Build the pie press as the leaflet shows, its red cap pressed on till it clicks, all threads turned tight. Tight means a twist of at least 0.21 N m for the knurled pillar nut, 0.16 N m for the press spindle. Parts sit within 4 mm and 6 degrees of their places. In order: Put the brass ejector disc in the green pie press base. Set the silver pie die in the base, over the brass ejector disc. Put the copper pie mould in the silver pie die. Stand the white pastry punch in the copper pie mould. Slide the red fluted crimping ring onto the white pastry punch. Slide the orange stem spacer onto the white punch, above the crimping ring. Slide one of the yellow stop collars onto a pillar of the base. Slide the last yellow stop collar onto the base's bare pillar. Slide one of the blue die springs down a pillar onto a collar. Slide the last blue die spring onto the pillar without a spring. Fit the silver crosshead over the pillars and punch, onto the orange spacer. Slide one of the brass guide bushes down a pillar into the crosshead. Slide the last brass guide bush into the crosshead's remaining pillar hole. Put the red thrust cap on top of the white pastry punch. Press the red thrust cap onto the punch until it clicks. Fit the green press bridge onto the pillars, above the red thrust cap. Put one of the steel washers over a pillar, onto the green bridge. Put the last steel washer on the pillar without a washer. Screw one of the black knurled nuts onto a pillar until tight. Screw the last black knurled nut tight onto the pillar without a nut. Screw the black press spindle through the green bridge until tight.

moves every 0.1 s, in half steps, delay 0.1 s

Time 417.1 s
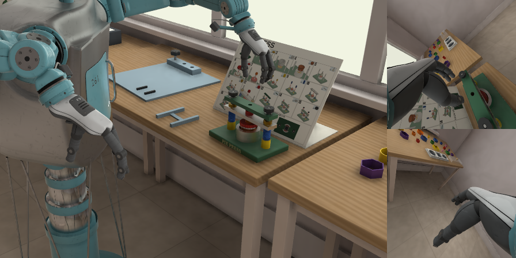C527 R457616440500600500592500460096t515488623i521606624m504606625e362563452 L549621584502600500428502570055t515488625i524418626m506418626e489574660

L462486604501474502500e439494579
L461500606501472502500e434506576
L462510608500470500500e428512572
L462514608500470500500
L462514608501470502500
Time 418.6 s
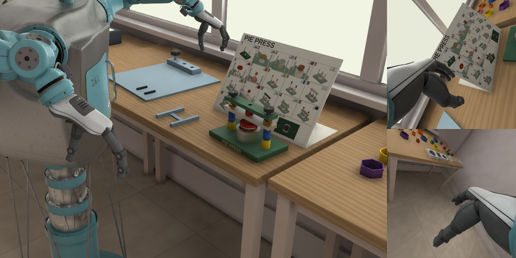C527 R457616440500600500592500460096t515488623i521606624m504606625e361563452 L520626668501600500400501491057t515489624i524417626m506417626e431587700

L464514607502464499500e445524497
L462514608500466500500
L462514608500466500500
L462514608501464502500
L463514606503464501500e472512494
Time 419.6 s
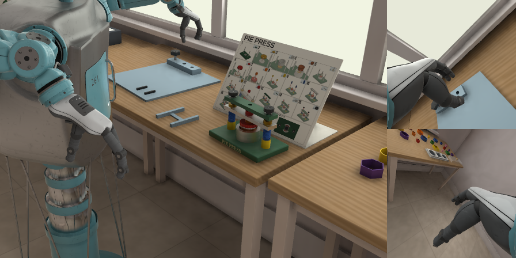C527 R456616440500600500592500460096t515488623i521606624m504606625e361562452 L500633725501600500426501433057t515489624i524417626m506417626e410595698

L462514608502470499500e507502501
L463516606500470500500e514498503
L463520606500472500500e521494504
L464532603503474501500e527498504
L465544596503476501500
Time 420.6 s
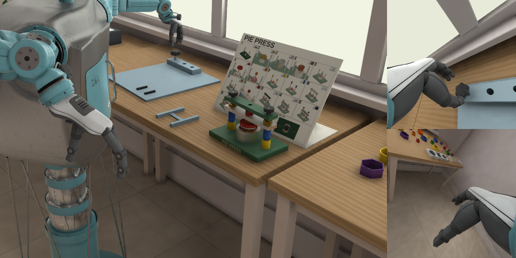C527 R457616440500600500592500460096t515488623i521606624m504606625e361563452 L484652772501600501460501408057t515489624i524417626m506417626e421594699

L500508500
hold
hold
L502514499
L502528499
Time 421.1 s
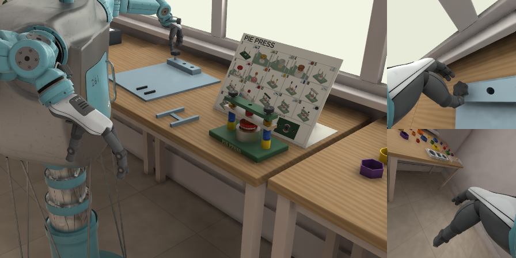C527 R457616440500600500592500460096t515488623i521606624m504606625e361563452 L484656772501600502461502408057t515489624i524417626m506417626e422594699

L501534502
L501528502
L500516500
L500506500
hold
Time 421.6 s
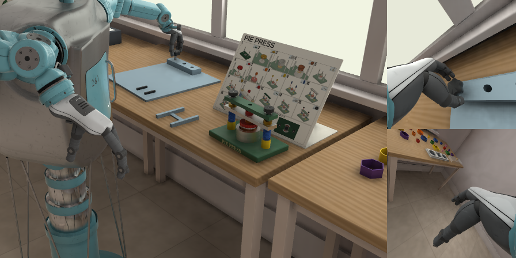C527 R457616440500600500592500460096t515488623i521606624m504606625e361563452 L484662772501600502460502408057t515489624i524417626m506417626e425594700

L500500500
Lt500496500i500502500m500503500
Lt500494500i500505500m500505500
Lm500505500
Lt500495500i500505500m500506500
Lt500496500i500505500m500506500
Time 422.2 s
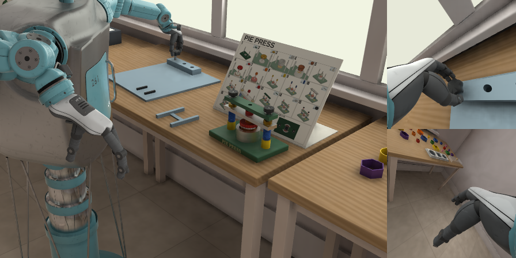C527 R457616440500600500592500460096t515488623i521606624m504606625e361563452 L484662772501600502460502408046t515483624i524422626m506423626e425594700

Li500506500m500506500
Lt500497500i500506500m500506500
Lt500501500i500506500m500500499
Lt500497500i500502500m500502499
Lt500490499i499503499m500504499
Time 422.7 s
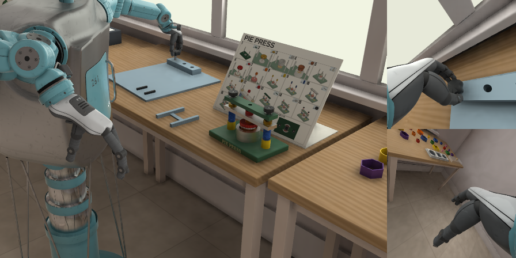C527 R457616440500600500592500460096t515488623i521606624m504606625e361563452 L484662772501600502460502408041t515484625i524428626m506427626e425594700

Lt501483497i499506498m500508498
Lt501483497i499507498
L500496500t501483496i499509498m500509497
L502480499t501483497
L503462497
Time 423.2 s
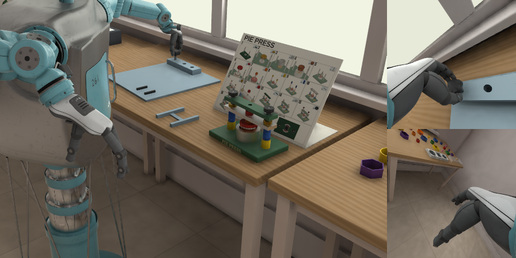C527 R457616440500600500592500460096t515488623i521606624m504606625e361563452 L484661772501600502460502408038t515481624i524428625m506428625e425594699

L507448486
L516442470501502502500
L529446445501504502500e471506497
L539454421500506500500
L547466408500506500500
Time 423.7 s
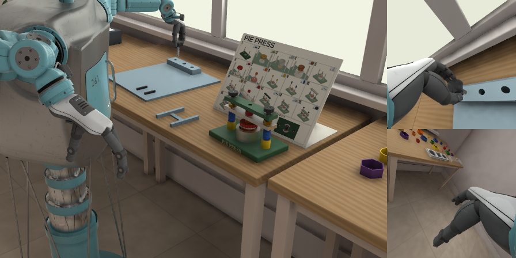C527 R457616440500600500592500460096t515488623i521606624m504606625e362563452 L490647761501600502458502409038t515481624i524428625m506428625e417594699

L546476401500506500500
L549482398498508501500
L548484399498508501500
L548484399498508501500e518500501
L548484399498508501500
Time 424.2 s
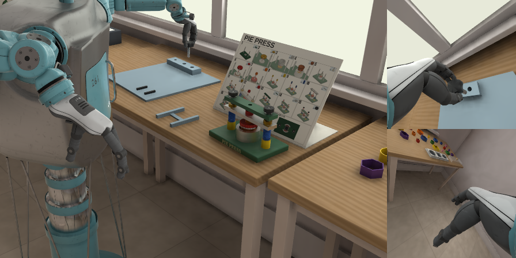C527 R457616440500600500592500460096t515488623i521606624m504606625e362563452 L502642735500600502453502412038t515481624i524428625m506428625e417593699

L548484399498510501500
L545486398498510501500
L542486397500508500500
L542484397500508500500
L540484397498510501500
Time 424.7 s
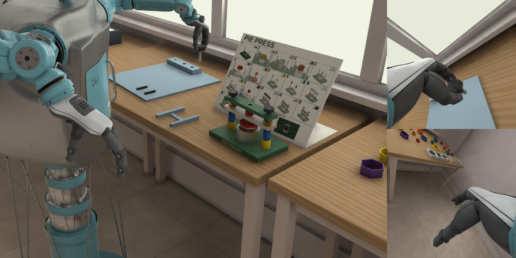C527 R457616440500600500592500460096t515488623i521606624m504606625e362563452 L512638711501600502447502415038t515481624i524428625m506428625e424591700

L540484397498510501500
L540484395498508501500
L540484395500508500500
L538484396500510500500
L537484394500510500500e575472478
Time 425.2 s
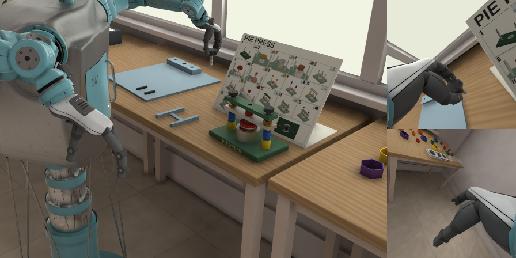C527 R457616440500600500592500460096t515488623i521606624m504606625e362563452 L523634680501600502439502421038t515481624i524428625m506428625e444585697

Re502492499 L535486395498510501500e579466472
L535486395498510501500
L533484396500508500500
L534484393500508500500
Re501500502 L532484392500510500500e577472445
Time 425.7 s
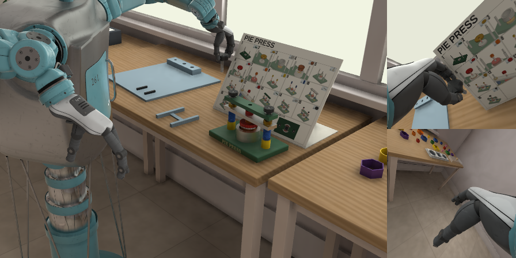C527 R457616440500600500592500460096t515488623i521606624m504606625e362562452 L532630652501600502433502426038t515481624i524428625m506428625e465577687

Re500508500 L532484392498510501500e572470438
L531482395498510501500e568472434
L530482393500508500500
L528482394499508498500
L527486392499508498500
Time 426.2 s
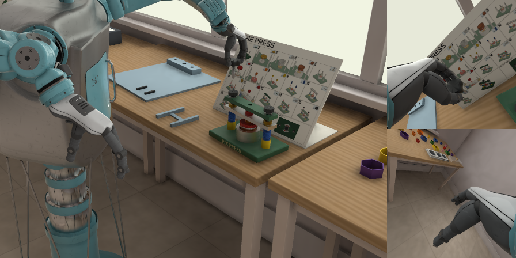C527 R457616440500600500592500460096t515488623i521606624m504606625e361563452 L539626626500600502427502431038t515481624i524428625m506428625e480572673

L527486392500508500500
L526486393500508500500e546486410
L526488393499508498500e538486407
L524494393499508498500e532492407
L520506401498506501500
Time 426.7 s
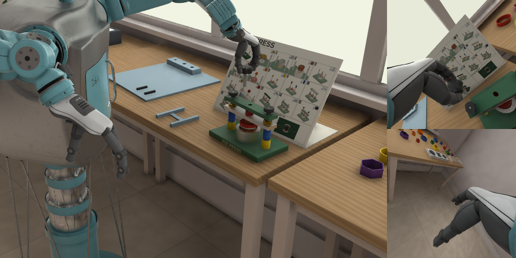C527 R456616440500600500592500460096t515488623i521606624m504606625e362563452 L547623595501600502422502437038t515481624i524428625m506428625e495568644

L516518418498506501500
L511526446
L506528472499502498500
L503520490
hold
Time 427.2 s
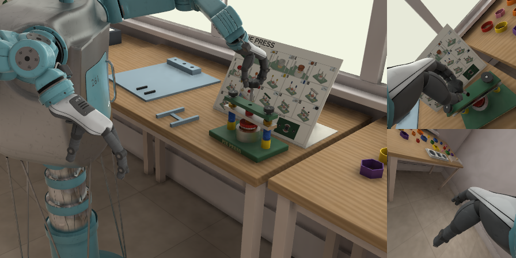C527 R457616440500600500592500460096t515488623i521606624m504606625e361563452 L549628582501600501421501439038t515481624i524428625m506428625e498572632

L500500500
hold
L500500500
L498504501
L494508500
L494510500500502500500
L496510500
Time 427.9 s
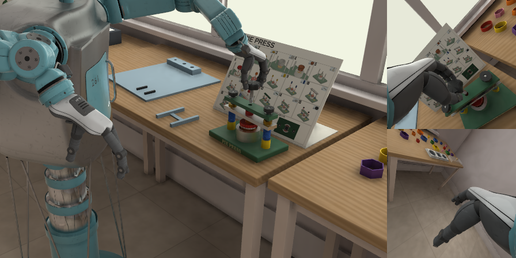C527 R457616440500600500592500460096t515488623i521606624m504606625e361563452 L548630582501600501420501439038t515481624i524428625m506428625e498573633

L497510499
L500508500
L500504500
hold
hold
L500504500500542500500e493496537
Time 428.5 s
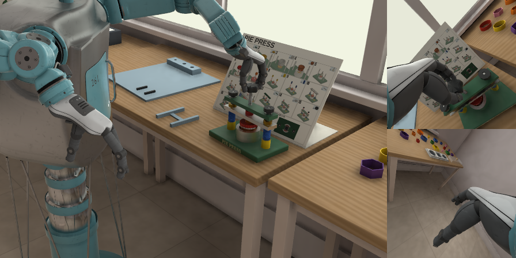C527 R456616440500600500592500460096t515488623i521606624m504606625e361563452 L548631582501600501420502440038t515481624i524428625m506428625e498574633

L500504500500586500500
L498504501500606500500e475496594
L498504501500608500500
L498504501500608500500
L498504501500606500500
